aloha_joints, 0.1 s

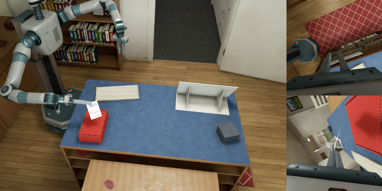R joints 38 67 -30 89 -75 28 -92, 758 -504 231, 88 42 -24, -41 40 -82, 0. L joints 110 28 -115 83 -70 77 -38, 676 167 190, 0 0 -100, 100 4 0, 28. Torso joints 725. Base. Camera 1492 -1384 1429, -25 65 -72, 93 37 1
[1.923, 0.484, -2.006, 1.456, -1.217, 1.349, -0.667, 0.22, 0.659, 1.172, -0.528, 1.546, -1.305, 0.485, -1.611, 0.00, 0.725, 0.000, 0.000, 0.000]

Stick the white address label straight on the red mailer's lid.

[1.921, 0.482, -2.006, 1.451, -1.216, 1.350, -0.670, 0.22, 0.662, 1.168, -0.528, 1.541, -1.304, 0.488, -1.614, 0.00, 0.725, 0.003, -0.058, 0.020]
